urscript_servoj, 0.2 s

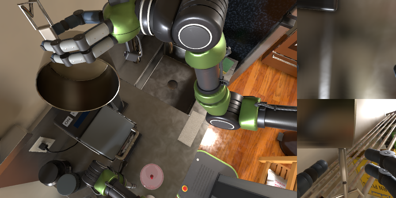R joints -9 48 109 3 -79 -78, 743 -12 714, 63 78 -1, -74 60 29, 50, tips 0 -35 145, 12 32 146, -12 32 147. L joints 0 39 37 0 -116 0, 600 221 44, 0 0 -100, -100 0 0, 126, tips 0 75 145, 12 -74 147, -12 -74 147. Torso joints 816. Camera 513 70 929, 19 -29 -94, -86 -50 -2
servoj([-0.1646, 0.8422, 1.9083, 0.0473, -1.3706, -1.3641]) # right
rq_move(154) # right
set_thumb([0.000, -0.035, 0.145]) # right
set_index([0.012, 0.032, 0.146]) # right
set_middle([-0.012, 0.032, 0.147]) # right
servoj([0.0001, 0.6767, 0.6490, -0.0002, -2.0225, -0.0002]) # left
rq_move(0) # left
set_thumb([0.000, 0.075, 0.145]) # left
set_index([0.012, -0.074, 0.147]) # left
set_middle([-0.012, -0.074, 0.147]) # left
set_torso([0.816])

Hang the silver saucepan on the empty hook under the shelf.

servoj([-0.1560, 0.8377, 1.9224, 0.0557, -1.3808, -1.3670]) # right
rq_move(152) # right
set_index([0.012, 0.033, 0.146]) # right
